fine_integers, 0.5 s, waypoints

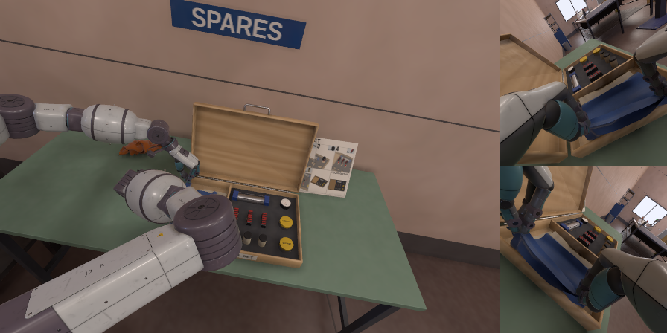R 672 -97 83, 0 0 -100, 59 -81 0, 0, tips 20 47 153, 30 58 154, 8 58 153. L 851 -5 120, -1 0 -100, -46 89 0, 0, tips 21 -52 153, 30 -63 155, 5 -58 153. Base. Camera 296 -562 928, 67 31 -67, 52 -84 13
67186,-9697,8333,-29870,-9732,-34,0,2019,4729,15276,3002,5849,15357,794,5775,15322,85148,-548,12017,7349,-30442,4,0,2138,-5170,15323,3002,-6338,15516,509,-5772,15295,0,0,0

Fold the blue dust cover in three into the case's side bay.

68320,-11860,7377,-29874,-9728,-34,45,2670,8398,13535,2783,3492,14170,667,4826,14707,87054,-4415,10073,7351,-30444,1,0,2661,-8941,13456,2828,-3635,14208,753,-4788,14693,6,-11,-5
